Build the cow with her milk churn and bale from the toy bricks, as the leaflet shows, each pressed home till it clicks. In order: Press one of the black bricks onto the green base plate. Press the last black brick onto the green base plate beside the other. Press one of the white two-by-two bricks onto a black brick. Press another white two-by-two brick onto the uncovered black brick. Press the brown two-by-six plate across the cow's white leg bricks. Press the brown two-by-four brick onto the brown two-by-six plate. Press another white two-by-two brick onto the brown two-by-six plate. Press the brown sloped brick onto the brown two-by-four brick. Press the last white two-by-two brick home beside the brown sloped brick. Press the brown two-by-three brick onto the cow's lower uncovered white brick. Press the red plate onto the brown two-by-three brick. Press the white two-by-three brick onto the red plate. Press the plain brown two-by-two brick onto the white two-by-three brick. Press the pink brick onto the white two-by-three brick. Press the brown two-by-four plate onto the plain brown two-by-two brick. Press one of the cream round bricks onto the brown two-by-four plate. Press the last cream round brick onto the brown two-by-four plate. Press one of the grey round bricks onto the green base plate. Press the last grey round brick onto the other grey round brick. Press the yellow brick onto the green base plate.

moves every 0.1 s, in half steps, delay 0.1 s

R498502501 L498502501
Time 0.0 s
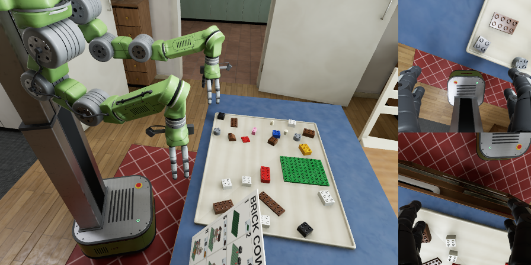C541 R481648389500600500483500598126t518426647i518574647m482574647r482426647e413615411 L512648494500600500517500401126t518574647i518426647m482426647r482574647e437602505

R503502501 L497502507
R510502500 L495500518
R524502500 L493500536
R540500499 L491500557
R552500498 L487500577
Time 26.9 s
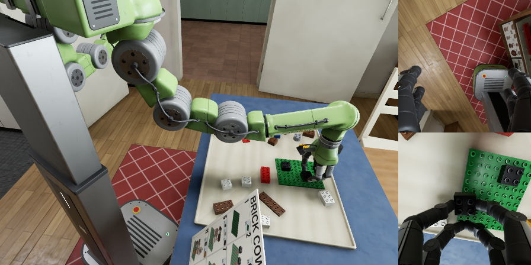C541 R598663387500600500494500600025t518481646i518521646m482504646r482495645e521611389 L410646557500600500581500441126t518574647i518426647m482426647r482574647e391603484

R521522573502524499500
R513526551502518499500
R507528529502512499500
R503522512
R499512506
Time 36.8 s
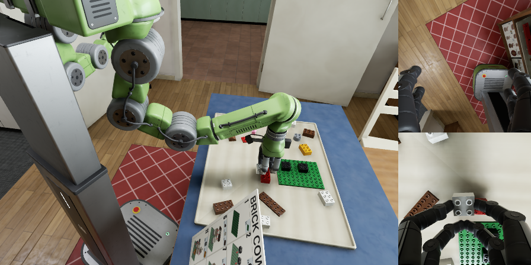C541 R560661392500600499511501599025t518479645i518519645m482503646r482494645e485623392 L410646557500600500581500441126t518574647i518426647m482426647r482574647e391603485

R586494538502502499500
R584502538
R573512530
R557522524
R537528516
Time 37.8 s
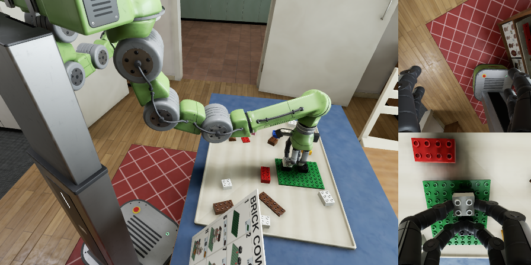C541 R586665403500600500511500599025t518479645i518519645m482503646r482494645e511618396 L410646557500600500581500441126t518574647i518426647m482426647r482574647e391603484

R497502502502502499500
hold
R497504502500502500500
R498504501
R498508501
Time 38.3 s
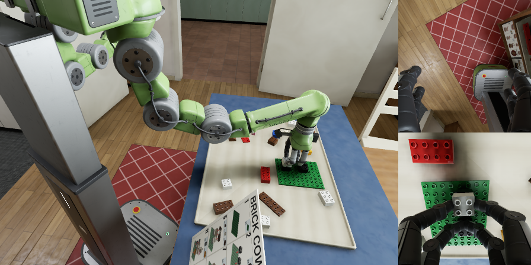C541 R586666404500600500513500599025t518479645i518519645m482503646r482494645e510619396 L410646557500600500581500441126t518574647i518426647m482426647r482574647e391603485

R499510498
R497512499
R497518499
R496524498
R496526498
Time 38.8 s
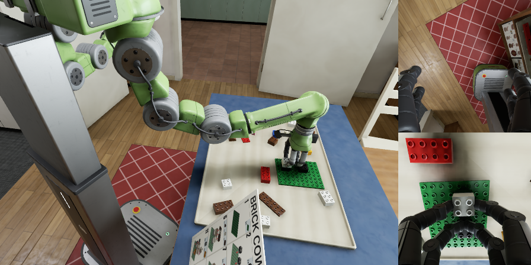C541 R586667404500600500513500599024t518479645i518519645m482503646r482494645e510620396 L410646557500600500581500441126t518574647i518426647m482426647r482574647e391603485

R494522499
R494522499
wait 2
R496514498t500516494i500476490m500476486r500524487
R497508499t500499500i500499500m500499500r500501500
R499504498i500501500m500501500r500499500
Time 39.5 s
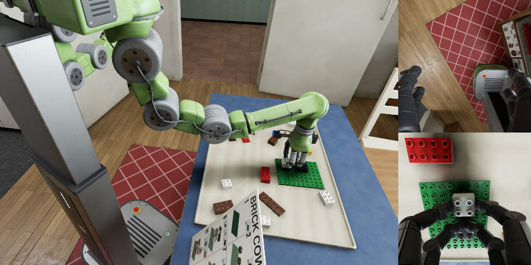C541 R586667404500600500513500599025t518479645i518520645m482504646r482494646e510620397 L410646557500600500581500441126t518574647i518426647m482426647r482574647e391603485

Rt500499500i500501500m500501499r500499499
R498500497t500499500i500501500m500501499r500499499
Rt500498500i500502500m500502499r500498499
R497496499t500490500i500509500m500512500r500488500
R497494499t500487501i500513501m500520501r500479501
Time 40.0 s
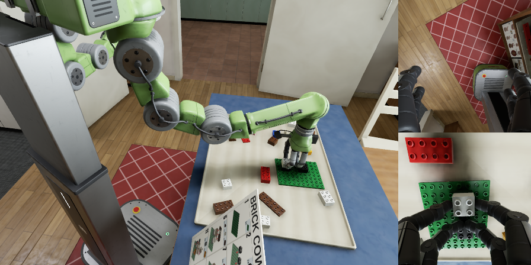C541 R586667403500600500513500599036t518473645i518525646m482509646r482489645e510620396 L410646557500600500581500441126t518574647i518426647m482426647r482574647e391603484

R492480498t500491501i500509501m500522501r500481501
R483466492500498500500t500498501i500503500
R457458479500494500500t500502501i500498500r500494500
R432460464500490500500t500503500i500498500
R416472451500486500500t500504500
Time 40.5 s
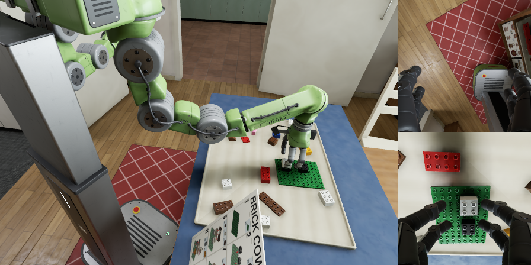C541 R580660401500600500510500600050t518466647i518532646m482530647r482470647e507619396 L410646557500600500581500441126t518574647i518426647m482426647r482574647e391603485

R410484443500484500500
R407496438499484503500
R405504439499486503500
R404512447499486503500
R400516457499484503500
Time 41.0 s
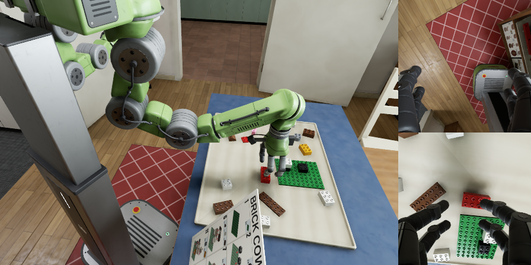C541 R554657385502600501496499600046t518469646i518531646m482531647r482469647e481621391 L410646557500600500581500441126t518574647i518426647m482426647r482574647e391603485

R399522472498484504500
R402530487498486504500
R413536501499488503500
R431538508499492503500
R455540509499494503500
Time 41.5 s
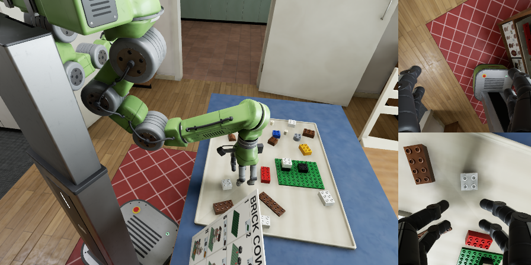C541 R532663383501600500484500599046t518469646i518531646m482531647r482469647e458624393 L410646557500600500581500441126t518574647i518426647m482426647r482574647e391603485

R476536507
R489524502
R496510498500500500500
R499504498
hold
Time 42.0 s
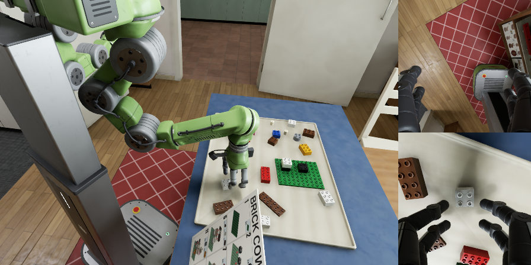C541 R529668384500600500483500599046t518469646i518531646m482531647r482469647e455626393 L410646557500600500581500441126t518574647i518426647m482426647r482574647e391603485

R497504499
R496506498
R493510497
R493516497
R496524498
R499526498
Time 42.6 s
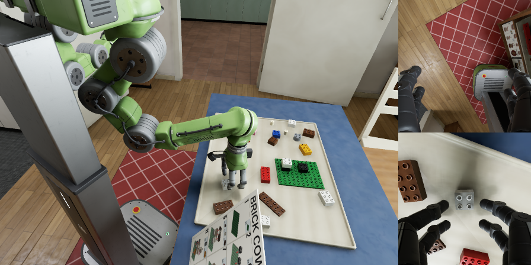C541 R528669384500600500483500599046t518469646i518531646m482531647r482469647e454627393 L410646557500600500581500441126t518574647i518426647m482426647r482574647e391603485

R500522500
hold
R499506498
hold
hold
hold
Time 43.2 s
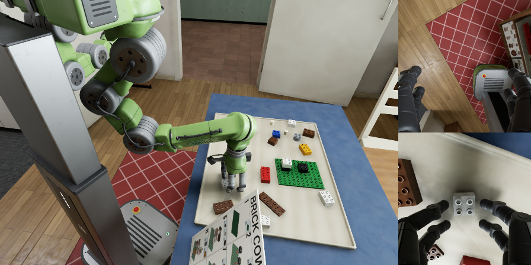C541 R528673384500600500483500599046t518469646i518531646m482531647r482469647e453629393 L410646557500600500581500441126t518574647i518426647m482426647r482574647e391603485

hold
R501504497
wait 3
Rt500505500i500496500m500495500r500505500
hold
Rt500505500i500496500m500495500r500505500
Rt500504500i500496500m500495500r500505500
Rt500504500i500496500m500495500r500505500
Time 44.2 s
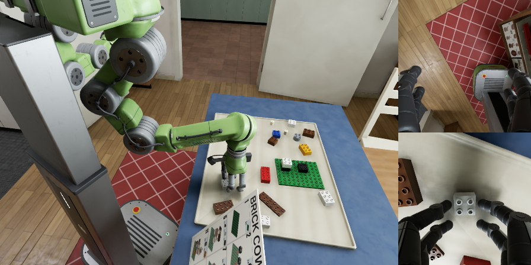C541 R528673384500600500483500599037t518475646i518527646m482526647r482474646e453629393 L410646557500600500581500441126t518574647i518426647m482426647r482574647e391603485

Rt500504500i500496500m500495500r500505500
Rt500504500i500496500m500495500r500505500
Rt500504500i500496500m500495500r500505500
Rt500499500i500501500m500495500r500505500
Rm500495500r500505500
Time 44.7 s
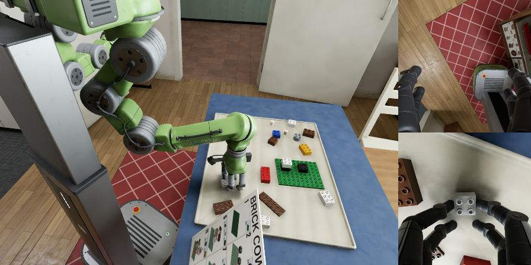C541 R528673384500600500483500599029t518479647i518524647m482518647r482481646e453629393 L410646557500600500581500441126t518574647i518426647m482426647r482574647e391603485

Rm500495500r500505500
Rm500495500r500505500
Rm500494500r500505500
Rm500494500r500505500
Rm500494500r500505500
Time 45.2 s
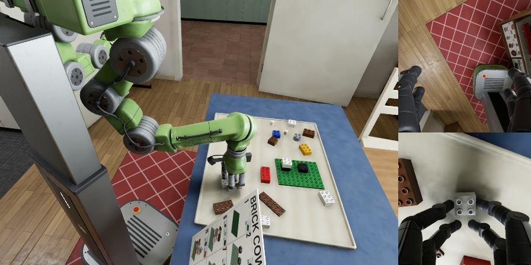C541 R528673384500600500483500599032t518477647i518525646m482511647r482488647e453629393 L410646557500600500581500441126t518574647i518426647m482426647r482574647e391603485

Rm500494500r500505500
Rr500505500
Rt500506498i500491498m500491496r500508496
Rt500520493i500473490m500474484r500525485
Rt500502499i500497499m500494497r500505498
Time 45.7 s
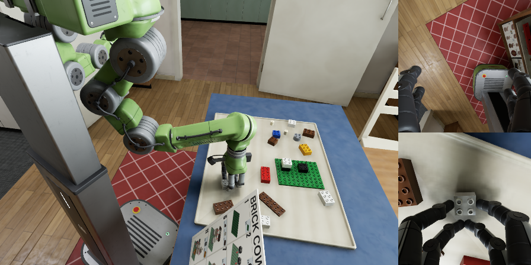C541 R528673384500600500483500599030t518478646i518524646m482506647r482493647e453629393 L410646557500600500581500441126t518574647i518426647m482426647r482574647e391603485

Rt500513495i500480493m500478488r500521489
Rt500525488i500464482m500464474r500536476
Rt500532483i500456474m500457465r500543466
hold
hold
Rt501530484
